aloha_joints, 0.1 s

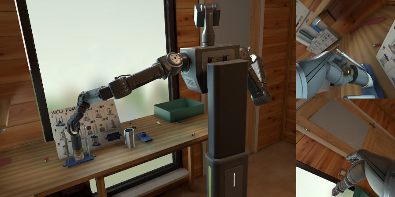R joints -12 25 58 131 77 -56 77, 400 -432 471, 75 65 12, 66 -74 -16, 81, tips 13 -10 103, 18 89 104, 3 90 105, -11 90 102, -24 88 86. L joints -42 72 31 73 43 -78 100, 242 747 177, 0 -1 -100, 45 -89 0, 17, tips 12 -23 104, 21 -53 105, 3 -53 105, -8 -33 52, -17 -33 47. Torso joints 904. Base. Camera -1014 732 656, 91 -31 -26, -34 -94 -8
[-0.727, 1.257, 0.535, 1.282, 0.746, -1.369, 1.747, 0.21, 0.012, -0.023, 0.104, 0.021, -0.053, 0.105, 0.003, -0.053, 0.105, -0.008, -0.033, 0.052, -0.017, -0.033, 0.047, -0.216, 0.429, 1.010, 2.290, 1.351, -0.982, 1.341, 1.00, 0.013, -0.010, 0.103, 0.018, 0.089, 0.104, 0.003, 0.090, 0.105, -0.011, 0.090, 0.102, -0.024, 0.088, 0.086, 0.904, 0.000, 0.000, 0.000]

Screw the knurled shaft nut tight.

[-0.844, 1.165, 0.694, 1.373, 0.675, -1.230, 1.513, 0.05, 0.018, -0.061, 0.084, 0.017, -0.035, 0.097, 0.004, -0.035, 0.095, -0.008, -0.033, 0.050, -0.017, -0.033, 0.045, -0.216, 0.430, 1.008, 2.290, 1.349, -0.981, 1.342, 1.00, 0.013, -0.010, 0.103, 0.018, 0.089, 0.104, 0.003, 0.090, 0.105, -0.011, 0.090, 0.102, -0.024, 0.088, 0.086, 0.904, 0.000, 0.000, 0.001]
